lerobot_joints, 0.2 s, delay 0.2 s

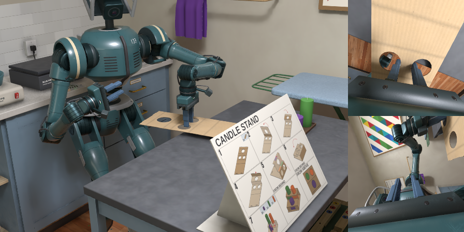R joints 2 20 12 122 -54 84 40, 319 -139 1008, -7 97 23, -10 22 -97, 28. L joints 71 28 -72 99 -105 101 93, 452 96 844, 0 0 -100, 44 -90 0, 30. Torso joints 312. Camera 1744 -941 1498, -75 56 -35, 61 80 -3
{"right_j1.pos": 2.1, "right_j2.pos": 20.2, "right_j3.pos": 11.7, "right_j4.pos": 122.1, "right_j5.pos": -53.6, "right_j6.pos": 84.2, "right_j7.pos": 40.3, "right_grip.pos": 25, "left_j1.pos": 71.1, "left_j2.pos": 28.5, "left_j3.pos": -72.2, "left_j4.pos": 99.5, "left_j5.pos": -105.3, "left_j6.pos": 100.9, "left_j7.pos": 92.9, "left_grip.pos": 27, "t1.pos": 312.0}

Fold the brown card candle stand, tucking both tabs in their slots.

{"right_j1.pos": -1.0, "right_j2.pos": 17.3, "right_j3.pos": 6.9, "right_j4.pos": 119.9, "right_j5.pos": -42.1, "right_j6.pos": 72.6, "right_j7.pos": 62.7, "right_grip.pos": 25, "left_j1.pos": 74.7, "left_j2.pos": 24.6, "left_j3.pos": -71.7, "left_j4.pos": 90.4, "left_j5.pos": -101.4, "left_j6.pos": 99.9, "left_j7.pos": 115.6, "left_grip.pos": 18, "t1.pos": 312.3}
